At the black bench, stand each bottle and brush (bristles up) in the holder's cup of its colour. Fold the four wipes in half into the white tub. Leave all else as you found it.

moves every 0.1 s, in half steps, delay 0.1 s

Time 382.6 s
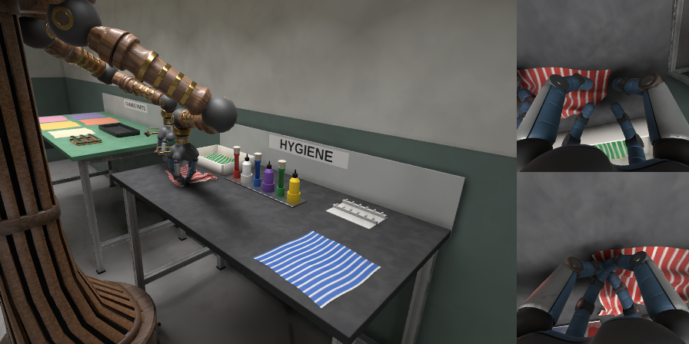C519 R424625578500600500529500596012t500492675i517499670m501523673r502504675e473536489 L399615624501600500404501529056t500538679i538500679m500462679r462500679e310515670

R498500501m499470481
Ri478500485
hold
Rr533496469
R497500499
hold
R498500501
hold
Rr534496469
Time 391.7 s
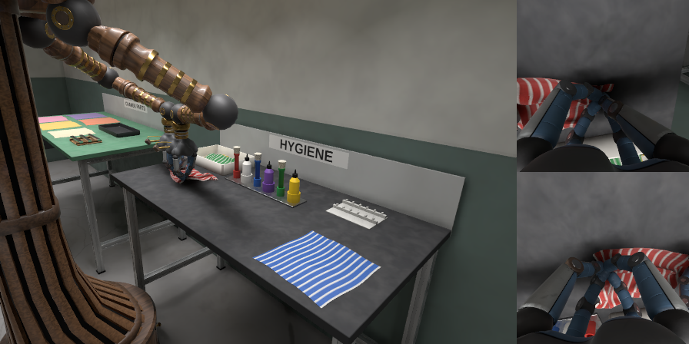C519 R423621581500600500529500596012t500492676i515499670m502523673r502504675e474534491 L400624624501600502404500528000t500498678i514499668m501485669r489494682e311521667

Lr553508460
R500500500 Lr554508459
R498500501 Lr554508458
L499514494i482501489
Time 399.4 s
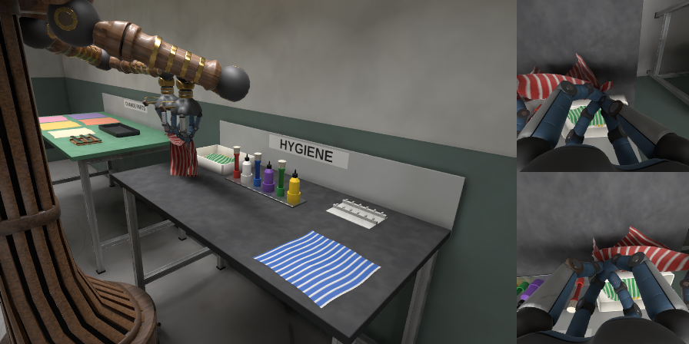C519 R427579592499600500512500599012t500492676i515499670m502523673r503504675e482513504 L398579630501600500401501512000t500498678i514499669m502486670r490492683e304498675

R514458529500492500500 L502458520500492500500
R512464525500492500500 L501464518500492500500
R510468522502494499500 L502470515500494500500
R509476516502496499500 L502476508500496500500
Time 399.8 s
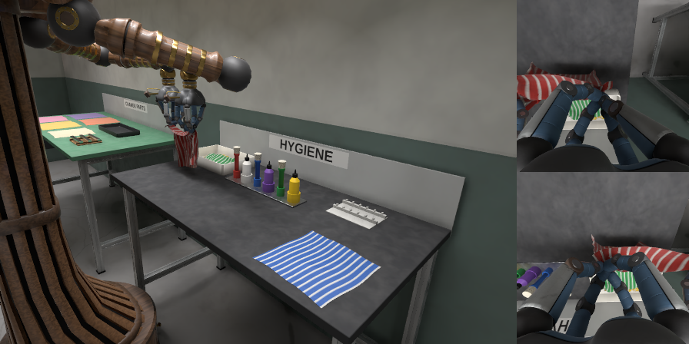C519 R430570599500600500505500600012t500492676i515499670m502523673r503504675e483506509 L398570634500600500400500505000t500498678i514499669m502486670r490492683e303494676

R506484510500496500500 L500484504
R502492503 L501490502502498499500
L500496500
hold
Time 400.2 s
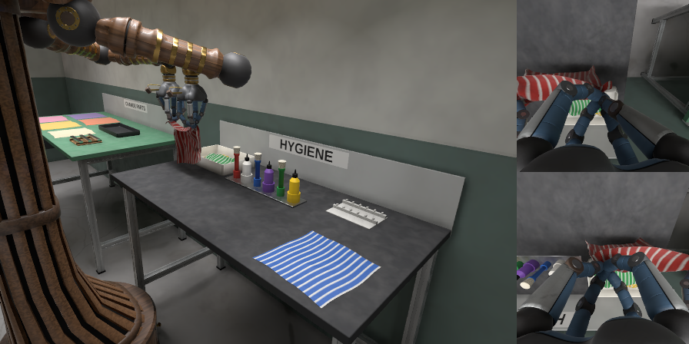C519 R432566602500600500502500600012t500492676i515499670m502523673r503504675e483504512 L399566636500600500400500502000t500498678i514499669m503486670r491492683e303492677

hold
hold
hold
hold
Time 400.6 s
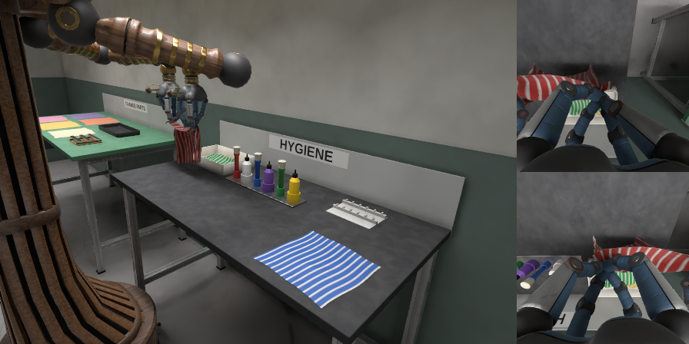C519 R432566602500600500502500600012t500492676i515499670m502523673r503504675e483504512 L399566636501600500400501502000t500498678i514499669m503486670r491492683e303492677

hold
hold
hold
hold
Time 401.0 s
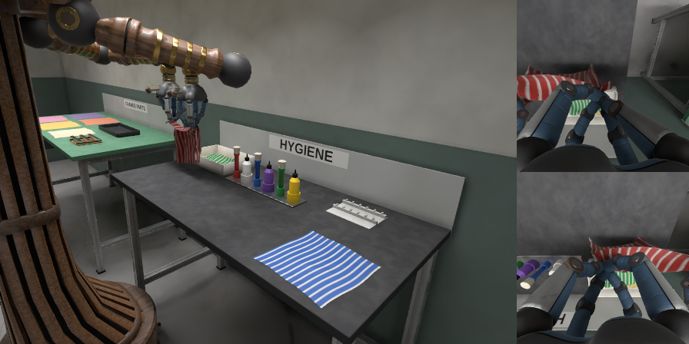C519 R432566602500600500502500600012t500492676i515499670m502523673r503504675e483504512 L399566636501600500400501502000t500498678i514499669m503486670r491492683e303492677

hold
hold
hold
hold
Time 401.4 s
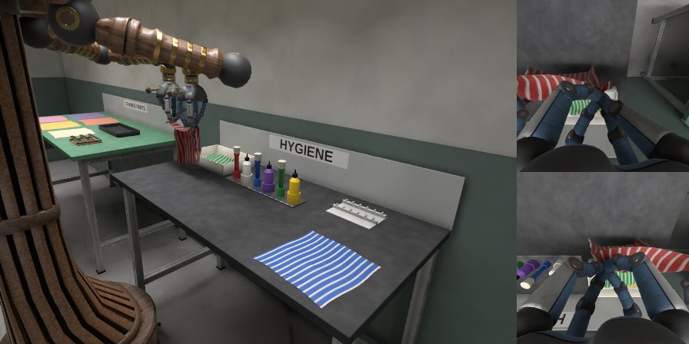C519 R432566602500600500502500600012t500492676i515499670m502523673r503504675e483504512 L399566636501600500400501502000t500498678i514499669m503486670r491492683e303492677

hold
hold
hold
hold
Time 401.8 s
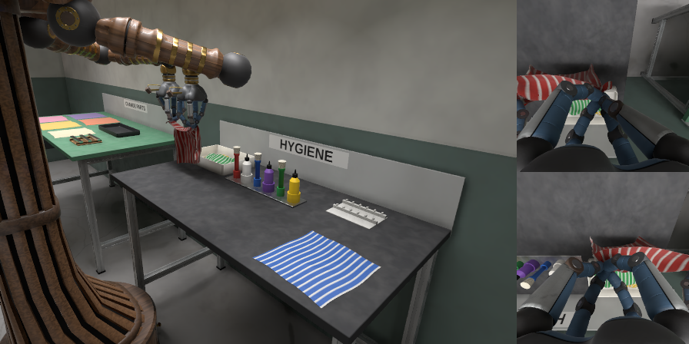C519 R432566602500600500502500600012t500492676i515499670m502523673r503504675e483504512 L399566636501600500400501502000t500498678i514499669m503486670r491492683e303492677

hold
hold
hold
hold
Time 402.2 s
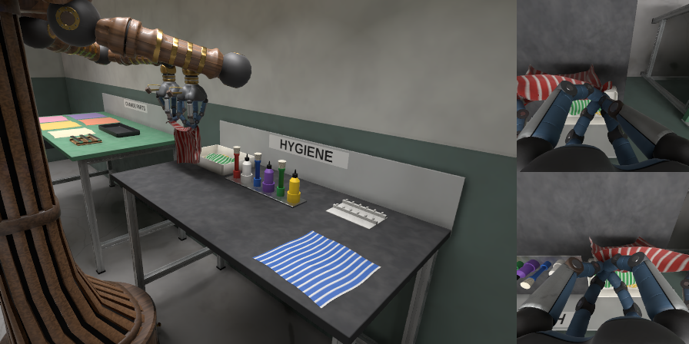C519 R432566602500600500502500600012t500492676i515499670m502523673r503504675e483504512 L399566636501600500400501502000t500498678i514499669m503486670r491492683e303492677

hold
hold
hold
hold
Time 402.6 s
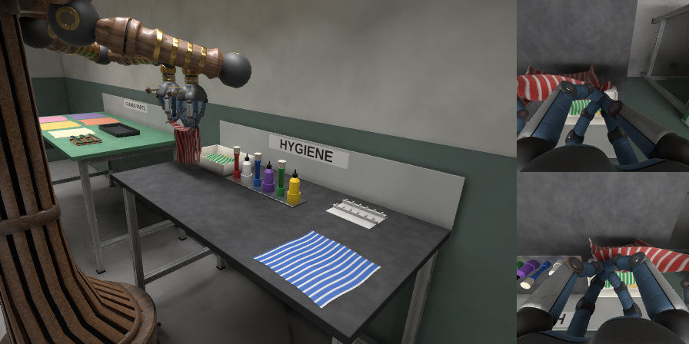C519 R432566602500600500502500600012t500492676i515499670m502523673r503504675e483504512 L399566636501600500400501502000t500498678i514499669m503486670r491492683e303492677

hold
hold
hold
R503504501 L503500501
R506512506 L507502505e507498501
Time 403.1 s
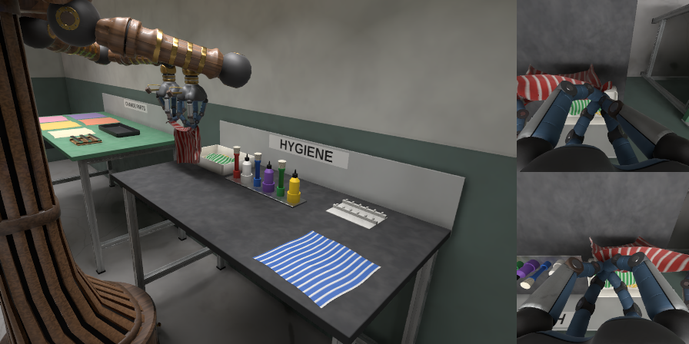C519 R432566602500600500502500600012t500492676i515499670m502523673r503504675e483504512 L399566636501600500400501502000t500498678i514499669m503486670r491492683e303492677

R510520510 L510504510e513494499
R512524514 L514504513
R517530518 L519506517
R522536522e492512511 L523508521
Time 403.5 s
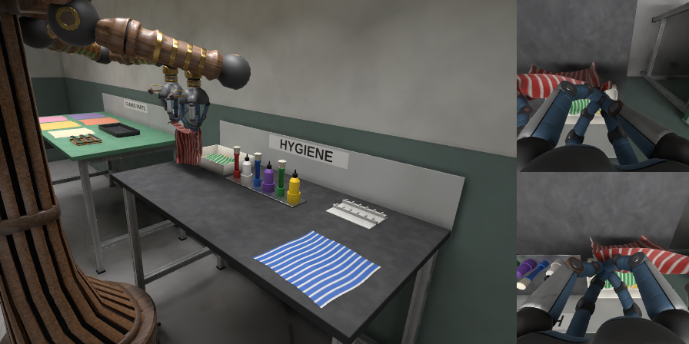C519 R434570605500600500502500600012t500492676i515499670m502523673r503504675e482505512 L401568639500600500400500502000t500498678i514499669m503486670r491492683e304491677

R524536526e493508513 L524510523
R524530526e493506516 L524510523
R524524526 L527512524
R525520525 L527512524
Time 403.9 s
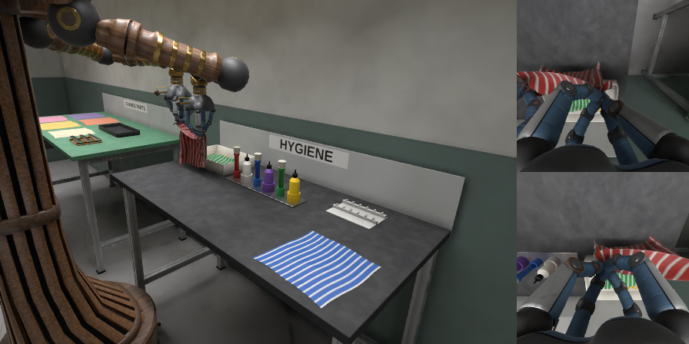C519 R439578610500600499502501600012t500492676i515499670m502523673r503504675e481507515 L407570644500600500400500502000t500498678i514499669m503486670r491492683e307492676

R527518524 L527514524
R528516526 L527512524
R528516526 L530512525
R528514526 L530512525e529502495
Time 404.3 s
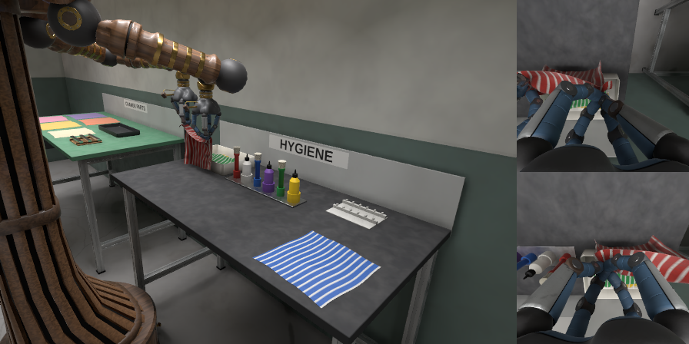C519 R445583617499600499502501600012t500492676i515499670m502523673r503504675e479509518 L413573650500600500400500502000t500498678i514499669m503486670r491491683e312494675

R528514526 L528510526
R528512526e492496523 L528508526
R528512526e492494523 L528510526
R529510527 L529510527
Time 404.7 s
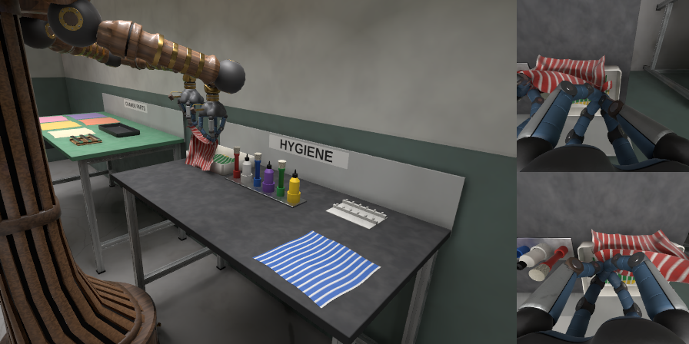C519 R452586623499600499502501600012t500492676i515499670m502523673r503504675e478509522 L420576656500600500400500502000t500498678i514499669m503486670r491491683e317494674

R529508527 L531508526
R528508526 L529506527
R530508525 L528508526
R529508527 L528508526e538500490
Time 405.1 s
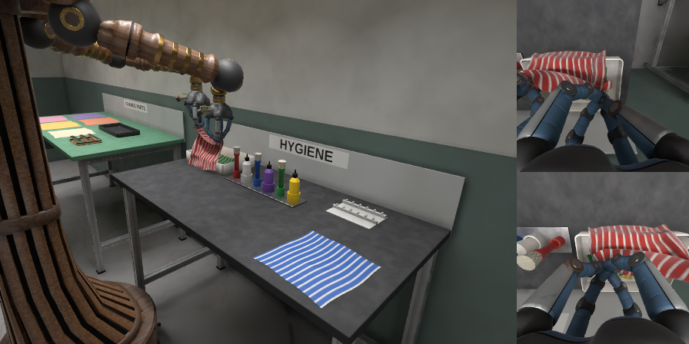C519 R458589629499600499502501600012t500492676i515499670m502523673r503504675e476509527 L426579663500600500400500502000t500498678i514499669m503486670r491491683e323496673

R529508527 L530510525
R528510526 L528510526
R530512525 L528512526
R528514526e482494533 L528514526
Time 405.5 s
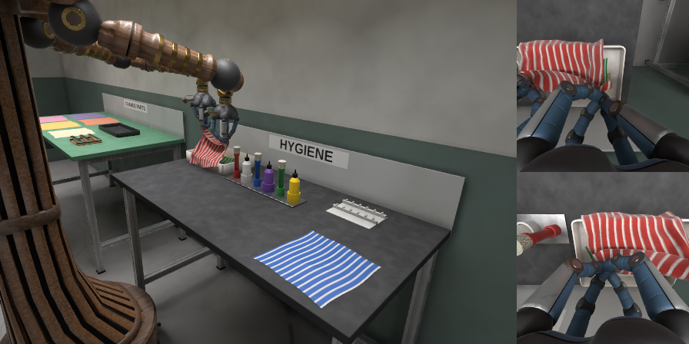C519 R464591635499600500502500600012t500492676i515499670m502523673r503504675e473508532 L432581669500600500400500502000t500498678i514499669m503486670r491491683e329496671

R527514524 L528516526
R527514524 L527514524
R527516524 L527514524
R525518525 L527518524e544506480
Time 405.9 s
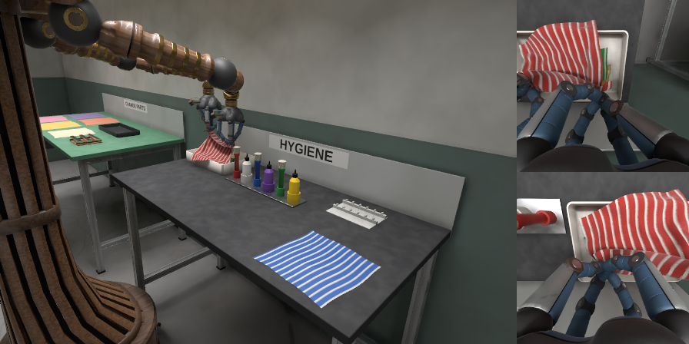C519 R471595641499600499502501600012t500492676i515499670m502523673r503504675e469508538 L439585675500600500400500502000t500498678i514499669m503486670r491491683e336498668

R524520523 L524522523e546506479
R522522520 L523522521
R519522517 L520522516
R517520514 L517520514
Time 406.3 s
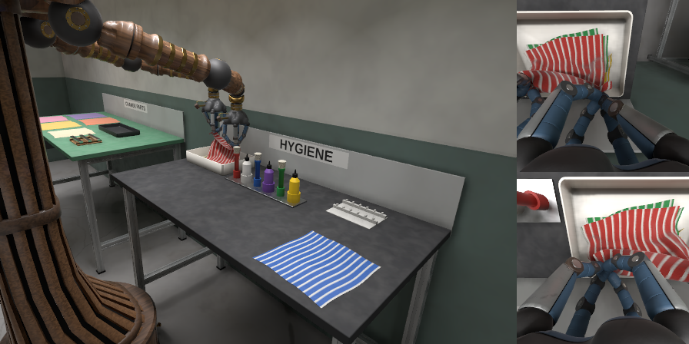C519 R477600648499600500502500600012t500492676i515499670m502523673r503504675e464509546 L445590681500600500400500502000t500498678i514499669m503486670r491491683e343499665

R513516511 L513518511
R511512508 L509514509
R506508503 L507508505
R504504503 L505504504
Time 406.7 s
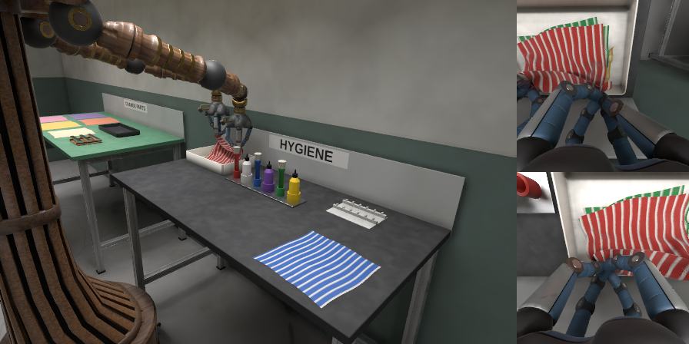C519 R481604651499600500502500600012t500492676i515499670m502523673r503504675e459510551 L449595684500600500400500502000t500498678i514499669m503486670r491491683e348502662

hold
hold
R498498497502500499500 L498498497
hold
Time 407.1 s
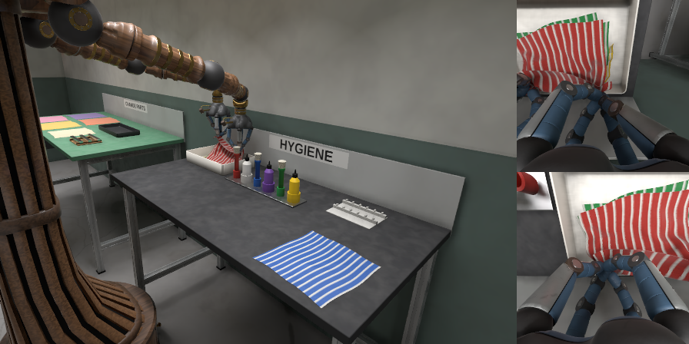C519 R482605652500600500502500600012t500492676i515499670m502523673r503504675e457510552 L450595685500600500400500502000t500498678i514499669m503486670r491491683e349502661

hold
hold
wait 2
R497494495 L498496497
hold
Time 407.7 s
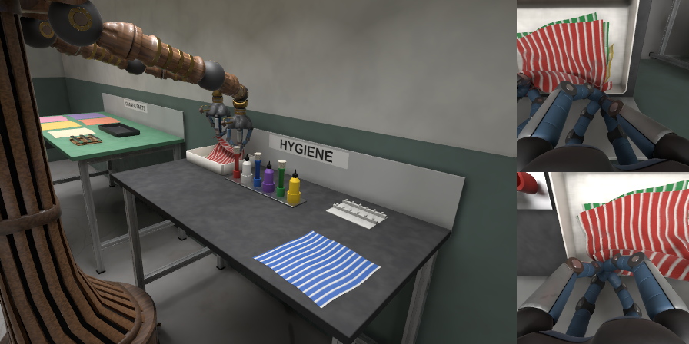C519 R482605652500600500502500600012t500492676i515499670m502523673r503504675e458510552 L450596685501600500400500502000t500498678i514499669m503486670r491491683e349502661

hold
hold
R498498497
hold
R497496495 L499492494
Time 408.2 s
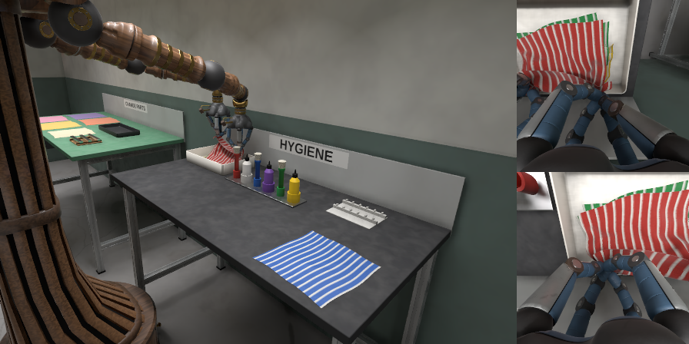C519 R482605652500600500502500600012t500492676i515499670m502523673r503504675e458510552 L450595685501600500400501502000t500498678i514499669m503486670r491491683e349502661

R496494493 L498486492
R494496490 L493488488
R490500485500498500500 L489494483500498500500
R488504482500496500500 L482504480498496501500
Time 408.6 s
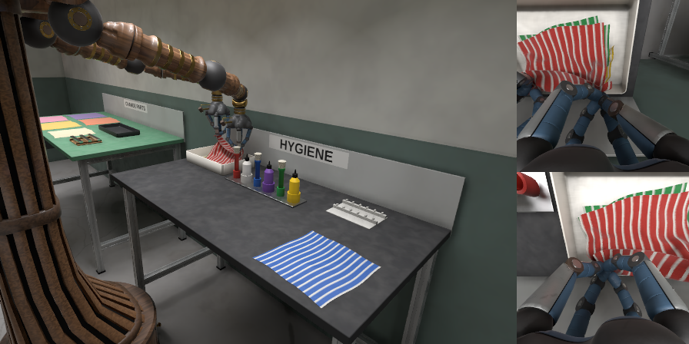C519 R481605651500600500502500600012t500492676i515499670m502523673r503504675e459510550 L449594684501600500400501502000t500498678i514499669m503486670r491491683e348502662

R488506482500496500500 L479510475498496501500
R488510482500496500500 L478514473500496500500e489508504
R487512480500494500500 L479516475500494500500
R487510480498494501500 L480518477500494500500
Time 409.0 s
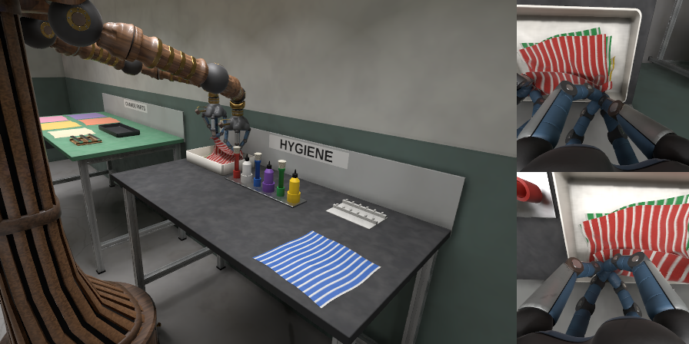C519 R478607647500600500498500600012t500492676i515499670m502523673r503504675e462512546 L444596679500600500400500499000t500498678i514499669m503486670r491491683e343503664

R489510483498494501500e496502500 L480520477500494500500
R491508484500496500500 L482518480
R493506488501496502500 L486514483498496501500
R494506490 L490510485
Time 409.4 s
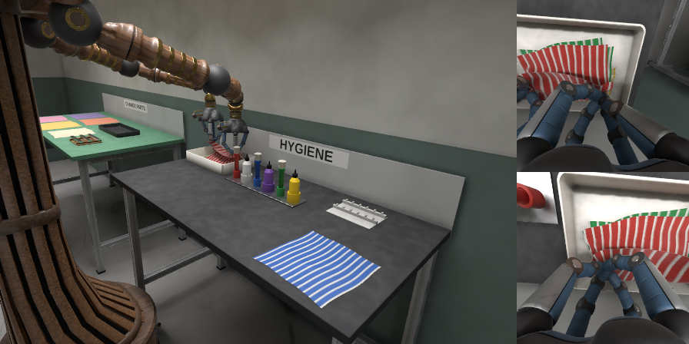C519 R476609644500600500495500600012t500492676i515499670m502523673r503504675e464513543 L441601675500600500400500495000t500498678i514499669m503486670r491491683e339506665

R495502491500498500500 L491506489500498500500
R497500495
hold
hold
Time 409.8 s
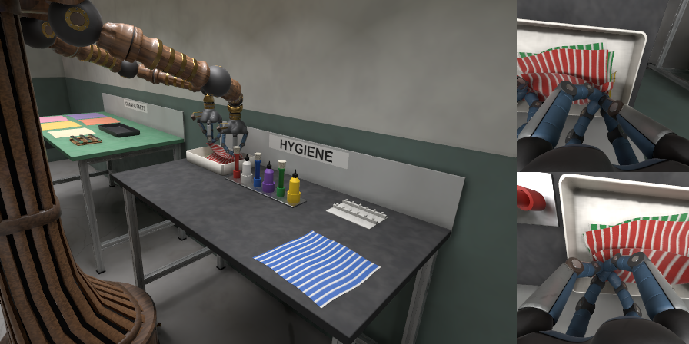C519 R476610643500600500493500600012t500492676i515499670m502523673r503504675e464514542 L439602673500600500400500493000t500498678i514499669m503486670r491491683e337507665

hold
R497498495 L497502495
R496500493 L495506491
R497504490500498500500 L493510488500498500500
R496506489500496500500 L491512484500496500500
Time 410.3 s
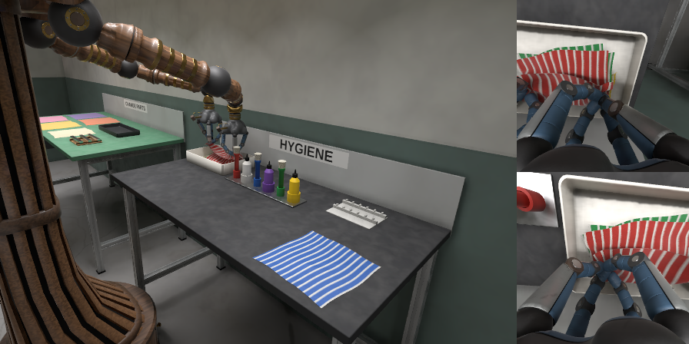C519 R475611643500600500493500600012t500492676i515499670m502523673r503504675e464515541 L439603673500600500400500493000t500498678i514499669m503486670r491491683e337508665

R494508485502494499500 L490518483500494500500
R493510483502494499500 L489520481502494499500
R493512483500496500500 L488522479502496499500e500512496
R494514485498496501500 L488524479500496500500e503512494
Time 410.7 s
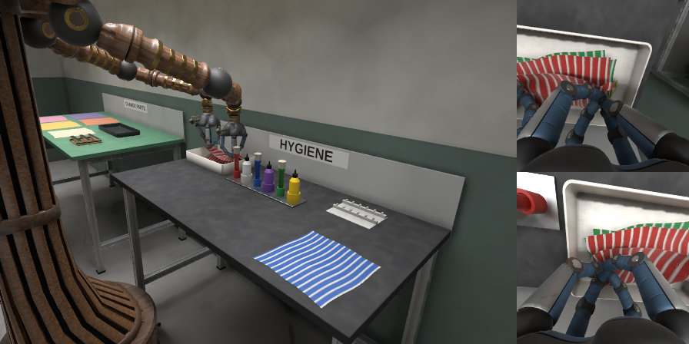C519 R474613641500600501489499599012t500492676i515499670m502523673r503504675e466516538 L437607669500600500401500489000t500498678i514499669m503486670r491491683e335510665

R494514485500496500500 L488526482e505516493
R495512487500496500500 L490526483500496500500
R496510489500496500500 L491522484500496500500
R495508491 L492518486
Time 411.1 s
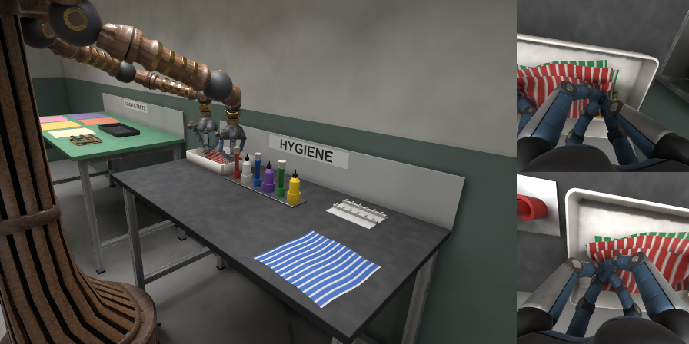C519 R473616638500600500486500599012t500492676i515499670m502523673r503504675e466518536 L435613666500600500401500487000t500498678i514499669m503486670r491491683e334513664

R495506491500498500500 L494514490500498500500
R498502492 L496508493
L497504495
hold
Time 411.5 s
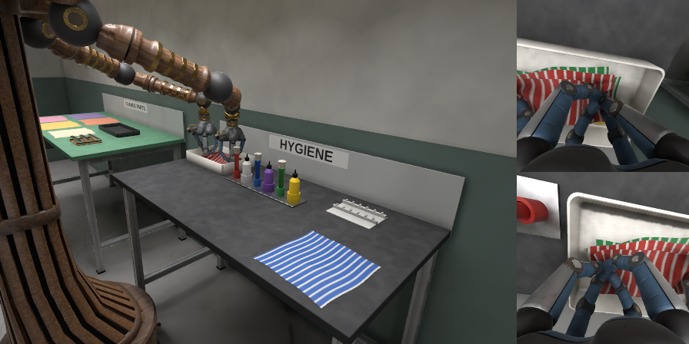C519 R473618637500600500485500599012t500492676i515499670m502523673r503504675e466519535 L434617664500600500401500485000t500498678i514499669m503486670r491491683e333515664

L499498498
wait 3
R496498497t500521485i482501488m498472484r530496475 Lt500476482i484501490m497518489r549506463
Rt500506494i493501497m498483493r508496490 L498496497t500494493i495501499m497507498r526508481
R495496496t500488501i507502505m498498502r477496504 Lt500520500i508501507m497493506r494506496
